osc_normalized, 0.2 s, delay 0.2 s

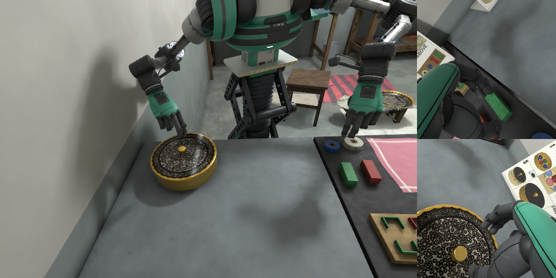R 260 -456 177, 1 0 -100, 95 31 1, 57, tips 15 11 124, 24 82 125, 6 82 125, -10 40 66, -21 39 60. L 463 50 152, -1 0 -100, -71 70 0, 40, tips 15 -19 125, 24 -74 126, 7 -75 125, -10 -40 66, -21 -39 60. Base. Camera 838 -465 586, -75 15 -64, 29 95 -12

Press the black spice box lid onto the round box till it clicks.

done
